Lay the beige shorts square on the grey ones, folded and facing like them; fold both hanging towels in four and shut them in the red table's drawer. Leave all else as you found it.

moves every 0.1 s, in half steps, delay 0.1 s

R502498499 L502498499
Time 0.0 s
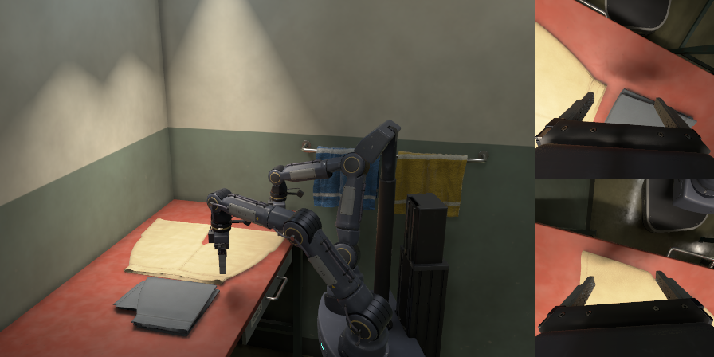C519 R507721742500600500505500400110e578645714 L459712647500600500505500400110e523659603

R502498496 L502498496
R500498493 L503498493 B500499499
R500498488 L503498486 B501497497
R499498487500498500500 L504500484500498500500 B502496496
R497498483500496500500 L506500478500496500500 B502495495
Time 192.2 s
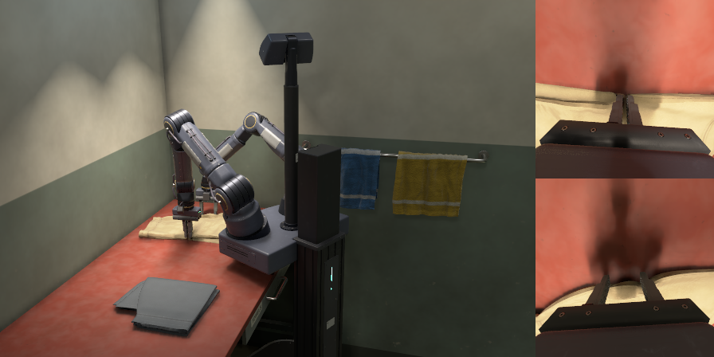C519 R425738817497600490599502487053e484627812 L411735756500600500402500521007e416605722

R496498474496500500500
R499500475495498503500
R498498478497498502500
R501498486
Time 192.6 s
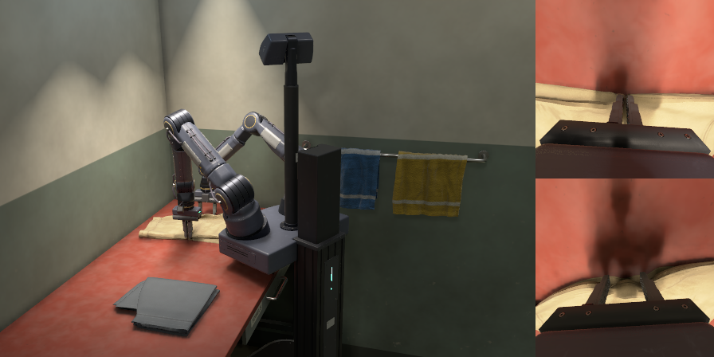C519 R424738812496599487599502488053e484626812 L411735756500600500402500521007e416605722

R499498491
R501500497498500501500
hold
hold
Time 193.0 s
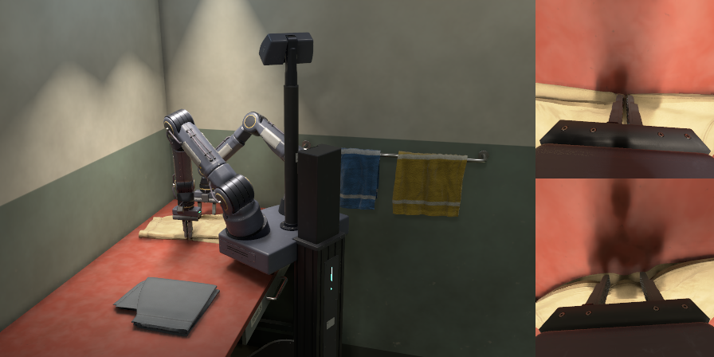C519 R424738811496599486599502488053e484627812 L411735756500600500402500521007e416605722

hold
R502498496503500498500
R501498495506500499500
R501500495510500497500
R501500497512500497500
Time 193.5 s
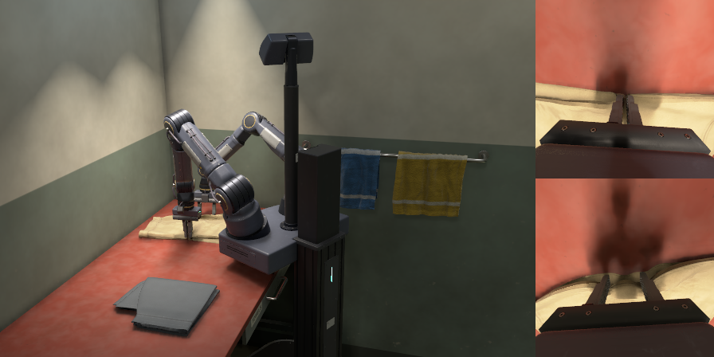C519 R424738811497599489599502488053e482625810 L411735756500600500402500521007e416605722

R500504496
R501506497504500500500
hold
hold
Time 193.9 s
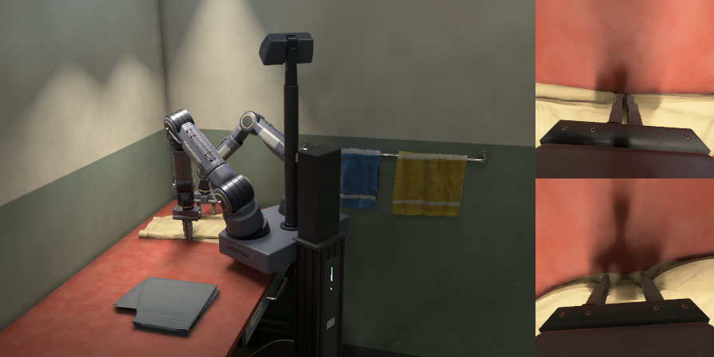C519 R424738811498600495599501488053e481625807 L411735756500600500402500521007e416605722

hold
R502504499500500500496
hold
hold
hold
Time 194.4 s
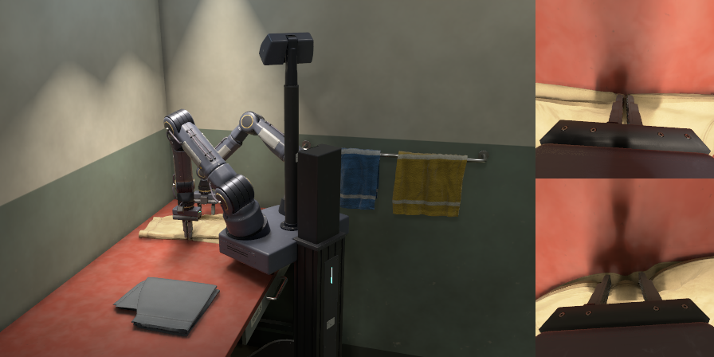C519 R424738811498600495599501488050e481625807 L411735755500600500402500521007e416605722

R503502498500500500493
hold
hold
hold
R502502499500500500495
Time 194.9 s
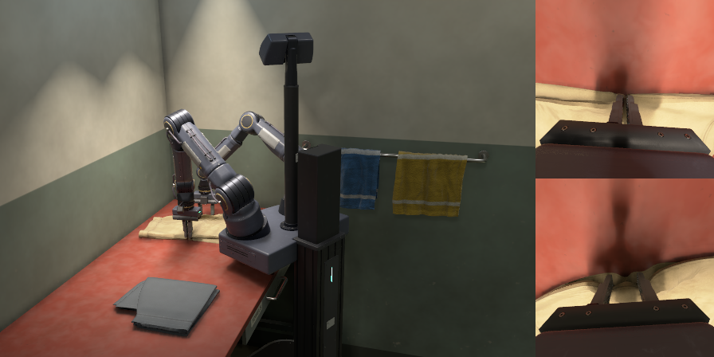C519 R424738810499600495599501488043e481625807 L411735756500600500402500521007e416605722

hold
hold
hold
R502502499500500500494
hold
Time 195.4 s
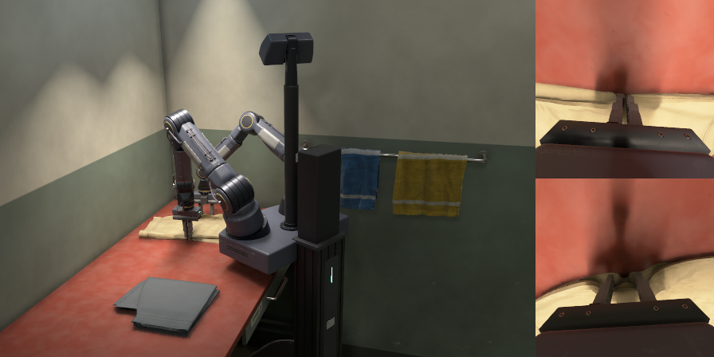C519 R424738810499600495599501488033e480625807 L411735755500600500402500521007e416605722

hold
hold
R503502501500502500494
hold
hold
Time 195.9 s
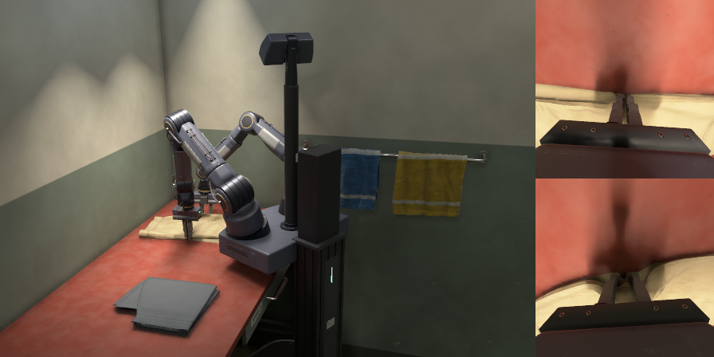C519 R424738810499600495599500488027e480625807 L411735755500600500402500521007e416605722

hold
R502502499500500500494
hold
hold
